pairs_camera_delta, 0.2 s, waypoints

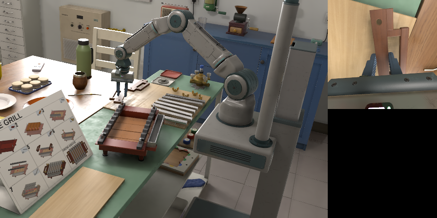R -216 -78 1874, -7 90 42, -99 -10 4, 26. Base. Camera 802, 7 -90 -43

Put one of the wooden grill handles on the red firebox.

position x=+6 y=-26 z=-47 rotation rx=+0.4 ry=-5.4 rz=-2.6 grip=-26 | base forward=+0 left=+0 turn_left=+0.0
